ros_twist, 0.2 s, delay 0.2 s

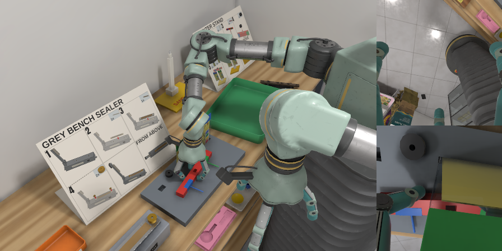R 465 -294 44, 4 -1 -100, -100 -2 -4, 46, tips 0 -31 147, 27 15 146, -27 15 146. L 532 110 373, 0 0 -100, 0 -100 0, 142, tips 0 82 147, 71 -41 147, -71 -41 147. Base. Camera 825 328 892, -37 -65 -66, -86 50 -1

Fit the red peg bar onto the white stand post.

right_twist: {linear: {x: 0.000, y: 0.000, z: 0.000}, angular: {x: 0.00, y: 0.00, z: 0.00}}
right_gripper: {position: 0.032}
right_thumb: {thumb_x: 0.000, thumb_y: 0.019, thumb_z: -0.010}
right_index: {index_x: -0.027, index_y: -0.014, index_z: -0.012}
right_middle: {middle_x: 0.027, middle_y: -0.015, middle_z: -0.012}
left_twist: {linear: {x: 0.000, y: 0.000, z: 0.000}, angular: {x: 0.00, y: 0.00, z: 0.00}}
left_gripper: {position: 0.142}
left_thumb: {thumb_x: 0.000, thumb_y: 0.000, thumb_z: 0.000}
left_index: {index_x: 0.000, index_y: 0.000, index_z: 0.000}
left_middle: {middle_x: 0.000, middle_y: 0.000, middle_z: 0.000}
cmd_vel: {linear: {x: 0.000, y: 0.000}, angular: {z: 0.00}}
